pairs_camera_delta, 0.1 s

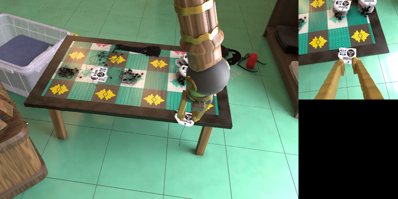R 135 49 879, 1 33 94, 99 11 -5, 23. Camera 737, 4 -70 -71

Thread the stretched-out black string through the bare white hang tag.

position x=+0 y=-11 z=-31 rotation rx=+0.0 ry=-0.3 rz=+0.1
